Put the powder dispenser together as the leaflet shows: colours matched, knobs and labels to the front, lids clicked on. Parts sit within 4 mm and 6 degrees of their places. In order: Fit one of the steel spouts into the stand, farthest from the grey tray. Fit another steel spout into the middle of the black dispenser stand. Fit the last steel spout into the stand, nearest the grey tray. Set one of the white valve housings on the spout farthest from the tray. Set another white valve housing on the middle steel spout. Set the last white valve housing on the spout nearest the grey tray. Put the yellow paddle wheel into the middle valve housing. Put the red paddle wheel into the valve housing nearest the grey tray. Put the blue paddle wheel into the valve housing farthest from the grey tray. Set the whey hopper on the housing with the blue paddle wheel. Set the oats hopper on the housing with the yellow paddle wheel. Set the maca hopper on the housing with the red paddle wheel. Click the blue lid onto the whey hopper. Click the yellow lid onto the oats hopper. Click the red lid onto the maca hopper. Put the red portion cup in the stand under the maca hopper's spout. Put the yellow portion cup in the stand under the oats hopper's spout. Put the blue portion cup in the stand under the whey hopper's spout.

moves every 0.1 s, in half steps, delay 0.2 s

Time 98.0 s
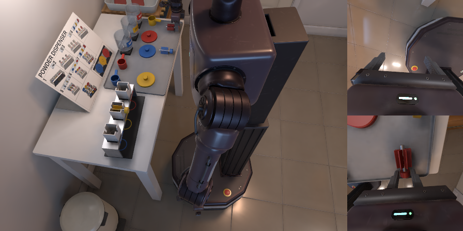C560 R491762551500600501521500598027e517631511 L509839311500600500499500600110e504695296

R501496498
R501488498
R499480494
R493472478e522484500 Le500502500
R487464459
R483458440
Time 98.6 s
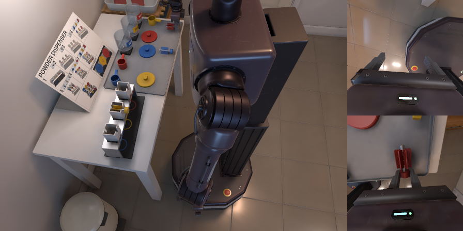C560 R490759550499600501521500598027e521629511 L509839311500600500499500600110e504695296

R470454424497498501500
R468454415
R466456411
R466458411500498500500
R467458410
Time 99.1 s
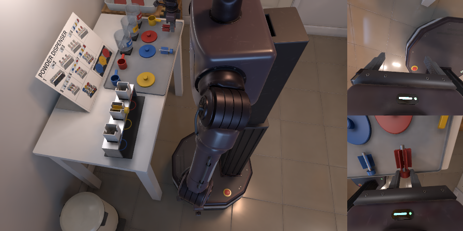C560 R483747531500600500520500598027e532624510 L509839311500600500499500600110e504695296

R467458410
R466460409497498501500e497508501
R464464407e489512502
R466466409e478512504
R467466407e469512506
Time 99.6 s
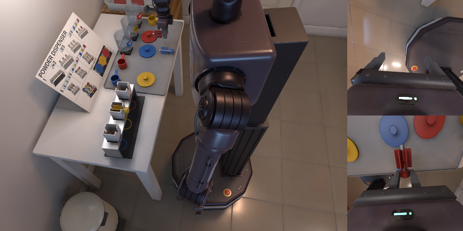C560 R473736506499600499518501598027e533624510 L509839311500600500499500600110e504695295

R465468406498498499500e459514506
R465470406
R465472406
R464472405499498502500
R465474403
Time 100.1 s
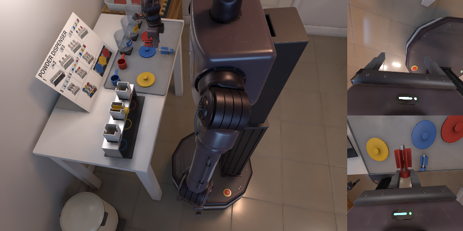C560 R463728480500600499517501599027e520627511 L509839311500600500499500600110e504695296

R465476403
R464478405500498500500
R464482405
R465484403e395514462
R466484401497498501500e396498453
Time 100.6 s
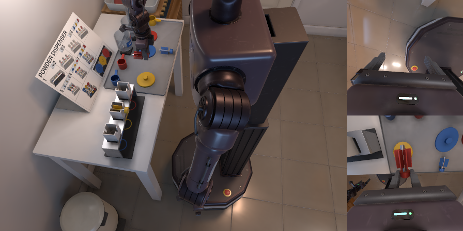C560 R452721454499600498516502599027e495633507 L509839311500600500499500600110e504695296

R465486403e396478443
R465488406e399462435
R468492412e413462428
R473496426e432476436
R479502442499498502500
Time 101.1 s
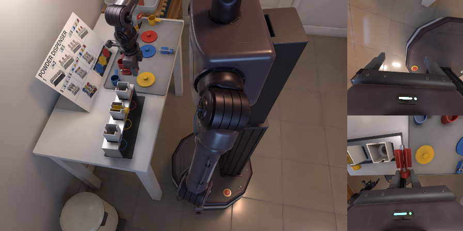C560 R442718427499600498515502599027e468627491 L509839311500600500499500600110e504695296

R488506465
R495508482
R499506494
hold
hold
